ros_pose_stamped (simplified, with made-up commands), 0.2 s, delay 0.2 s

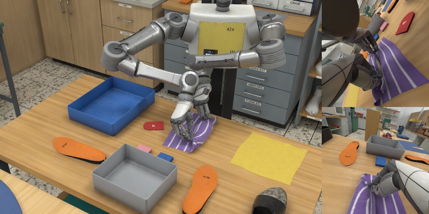R 607 -133 31, 20 31 -93, 78 -62 -4, 0, tips 18 45 134, 24 54 136, 5 54 136, -11 51 132. L 464 -63 30, 21 33 -92, -95 28 -11, 0, tips 17 -44 135, 27 -55 136, 6 -47 133, -11 -51 131. Base. Camera 1933 -122 1051, -83 -8 -55, -9 100 0
right_pose: {position: {x: 0.6069, y: -0.1331, z: 0.0310}, orientation: {x: -0.887, y: -0.422, z: -0.161, w: 0.101}}
right_gripper: {position: 0.0000}
right_thumb: {thumb_x: 0.0176, thumb_y: 0.0447, thumb_z: 0.1341}
right_index: {index_x: 0.0243, index_y: 0.0544, index_z: 0.1358}
right_middle: {middle_x: 0.0055, middle_y: 0.0545, middle_z: 0.1363}
right_ring: {ring_x: -0.0111, ring_y: 0.0513, ring_z: 0.1315}
left_pose: {position: {x: 0.4638, y: -0.0626, z: 0.0296}, orientation: {x: -0.597, y: 0.777, z: 0.069, w: 0.186}}
left_gripper: {position: 0.0000}
left_thumb: {thumb_x: 0.0173, thumb_y: -0.0436, thumb_z: 0.1345}
left_index: {index_x: 0.0271, index_y: -0.0552, index_z: 0.1361}
left_middle: {middle_x: 0.0061, middle_y: -0.0470, middle_z: 0.1331}
left_ring: {ring_x: -0.0111, ring_y: -0.0511, ring_z: 0.1315}
base: {forward: 0.0000, left: 0.0000, turn_left: 0.000}

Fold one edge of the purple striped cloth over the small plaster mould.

right_pose: {position: {x: 0.6118, y: -0.1362, z: 0.0307}, orientation: {x: -0.887, y: -0.422, z: -0.160, w: 0.099}}
right_gripper: {position: 0.0208}
right_thumb: {thumb_x: 0.0146, thumb_y: 0.0286, thumb_z: 0.1341}
right_index: {index_x: 0.0255, index_y: 0.0734, index_z: 0.1358}
right_middle: {middle_x: 0.0068, middle_y: 0.0765, middle_z: 0.1382}
right_ring: {ring_x: -0.0111, ring_y: 0.0729, ring_z: 0.1324}
left_pose: {position: {x: 0.4579, y: -0.0612, z: 0.0298}, orientation: {x: -0.597, y: 0.778, z: 0.070, w: 0.184}}
left_gripper: {position: 0.0187}
left_thumb: {thumb_x: 0.0144, thumb_y: -0.0270, thumb_z: 0.1344}
left_index: {index_x: 0.0256, index_y: -0.0731, index_z: 0.1364}
left_middle: {middle_x: 0.0071, middle_y: -0.0687, middle_z: 0.1352}
left_ring: {ring_x: -0.0111, ring_y: -0.0738, ring_z: 0.1324}
base: {forward: 0.0000, left: 0.0001, turn_left: 0.000}
